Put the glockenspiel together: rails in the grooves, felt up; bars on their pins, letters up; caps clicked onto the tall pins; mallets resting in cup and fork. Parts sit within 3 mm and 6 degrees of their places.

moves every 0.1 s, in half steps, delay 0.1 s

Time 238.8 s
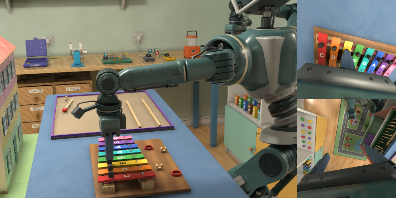C515 R601572726500600500427500432110e674528737 L472610503498600499480500598000e546550518

L500520500
L500508500
L499498503
L498488511
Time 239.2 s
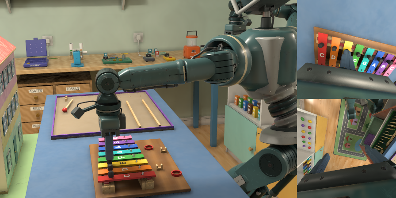C515 R601571726501600500427500432110e673528736 L472610503500600500480500598000e546549518

L493486541
L492494562
L493508547
L497518516
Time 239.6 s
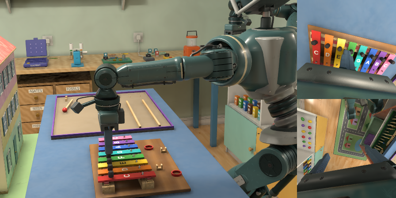C515 R601571726501600500427500432110e673528736 L471608511500600500481500598000e546548518

L498522501502500499500e497514499
L500520500
L500528500
L499530498
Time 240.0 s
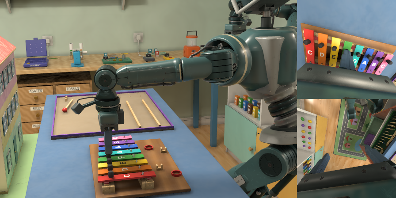C515 R601571726500600500427500432110e673528737 L471610513499600500480500598000e546549518

L499532498
hold
hold
L499520498
L500510500
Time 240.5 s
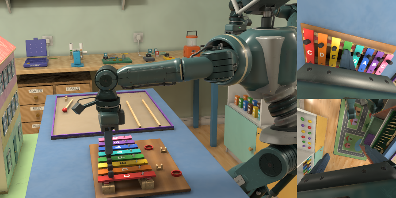C515 R601572726500600500427500432110e674528737 L471610513499600500480500598000e546549518

L499498503
L498488511
L493486541
L492494562
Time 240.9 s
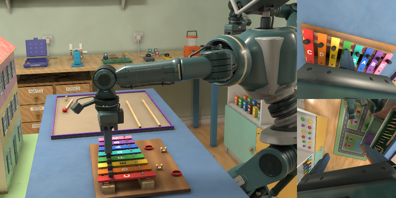C515 R600571725501600500427500432110e673528736 L470609514500600500481500598000e546548518

L493508547
L497518516e496510499
L498522501
L500522500
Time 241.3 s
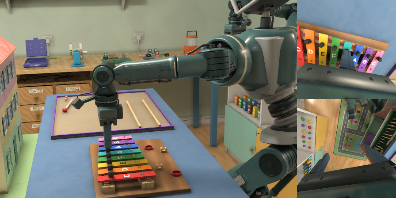C515 R600571726501600500427500432110e673528736 L469610523500600500481500598000e544548518

L500528500
L500532500
L500532500
hold
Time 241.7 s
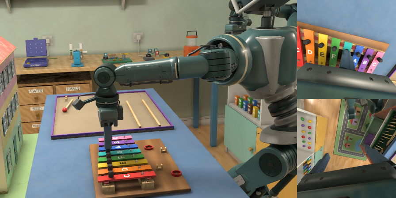C515 R601571726500600500427500432110e673528737 L469610523498600500480500598000e544549518

hold
L500522500
L498510501
L498498505
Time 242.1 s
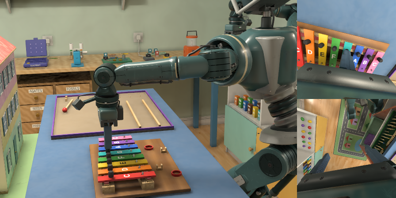C515 R601571726500600500427500432110e674528737 L469610523499600500480500598000e544548518

L496488514
L493486541
L491494560e484502503
L493510547
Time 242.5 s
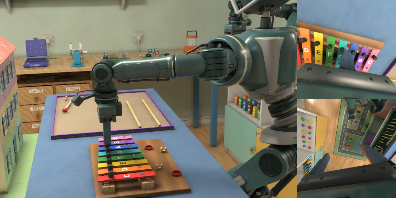C515 R601571726500600500427500432110e673528736 L468608529500600500481500598000e543547519

L498520518
L501522502
L499522498
L499528498
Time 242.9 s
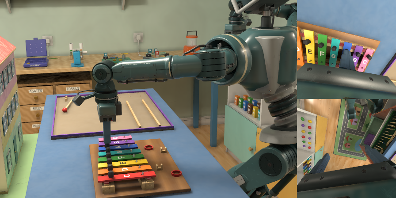C515 R601571726500600500427500432110e674528737 L468610533499600500480500598000e541548519

L499534498
hold
hold
hold
L499522498
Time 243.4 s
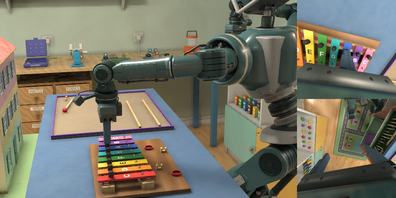C515 R601571726500600500427500432110e674528737 L468610533498600500480500598000e541548519

L499510498
L499498503
L498488511
L493486541
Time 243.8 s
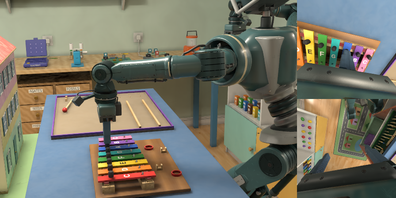C515 R601571725501600500427500432110e674528737 L468610533500600500480500598000e541548519

L492494562e475506507
L493508547e480510505
L497518516e491502503
L500522500e498502501
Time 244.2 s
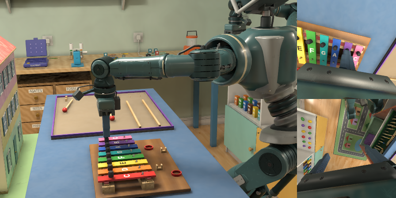C515 R600571726501600500427500432110e674527737 L466609543500600500481500598000e538549520

L502522499
L499528498
L499532498
L499534498
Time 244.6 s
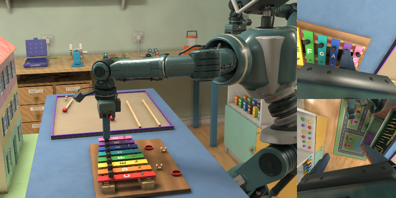C515 R601571726500600500427500432110e674528737 L466610543499600500480499598000e538549520

hold
hold
L499522498
L499510498
L499498503
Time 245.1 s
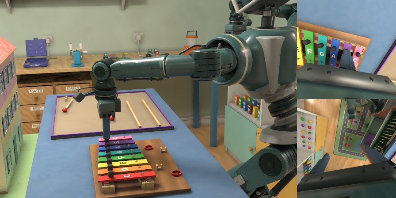C515 R601572726500600500427500432110e674528737 L466610543499600500480500598000e538549520

L498488511
L493486541
L492494562
L492508545
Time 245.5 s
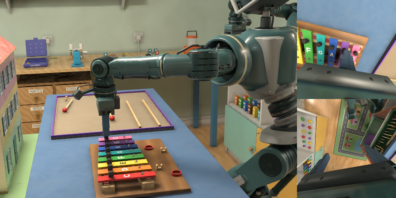C515 R601571725500600500427500432110e673528737 L465609547500600500481500598000e536548521

L497518516
L500522500
L500522500
L500530500
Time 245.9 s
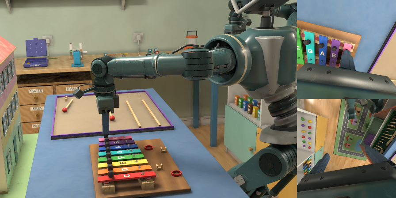C515 R601571726500600500427500432110e674528737 L464610553499600500480500598000e533548522

L500534500
L500534500e494508502
L500534500e494510502
Le494506502
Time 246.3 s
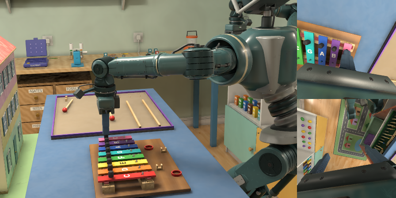C515 R601571726500600500427500432110e674528737 L464610553498600500480499598000e533548522

hold
hold
hold
L500522500
L500508500
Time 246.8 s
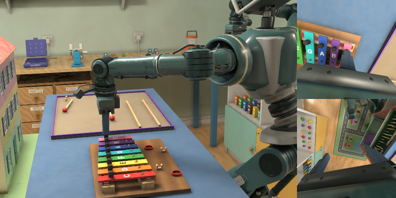C515 R601571726500600500427500432110e673528737 L464610553498600500480500598000e533549522

L501486502
L496460506499494498500
L477438525500476500500e470504512
L455436547500456500500e442510527
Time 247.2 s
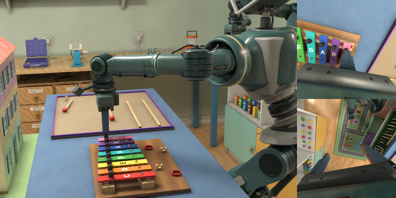C515 R600571725501600500427500432110e673528736 L464607553500600500479500598000e533548522

L435458567502438499500e418514544
L426480579501426497500e406522558
L425494581499420498500e409532566
L426500579500418500500
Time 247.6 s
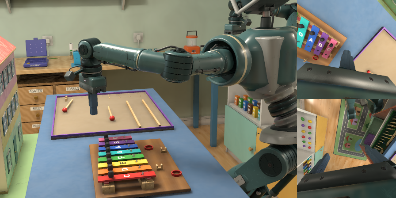C515 R601571726500600500427500432110e674528736 L451597566500600500440500580000e517552531

L425502577500418500500
L426502579500420500500
L428500578500428500500
L431500571500440500500
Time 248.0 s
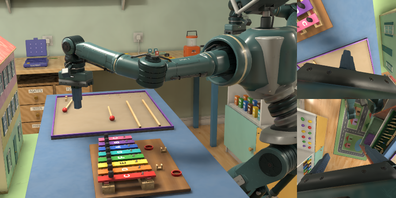C515 R600571725501600500427500432110e674528736 L435597583501600500405501532000e499559548

L443500560500456500500
L453500548499470503500
L464500536499486503500
L473500526
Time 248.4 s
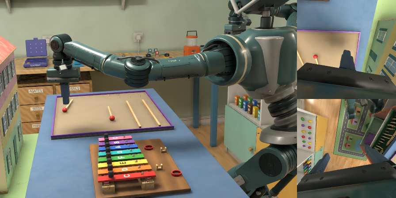C515 R600571726501600500427500432110e674528737 L423597596501600500400501498000e489562568

L486500513
hold
hold
L499500498
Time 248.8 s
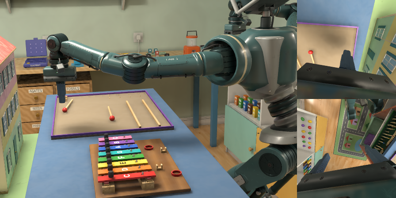C515 R600571726501600500427500432110e674528737 L419597600500600500400500496000e487561575

hold
B501499500
B506496500
B516491500
B527485500
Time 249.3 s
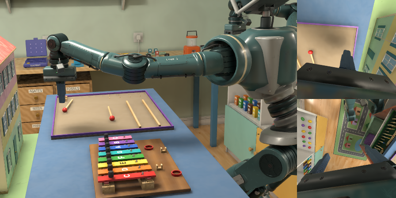C515 R600571726500600500427500432110e673528738 L419597601500600500400500496000e487561576

B537478500
B545473500
B551470499
B554468499
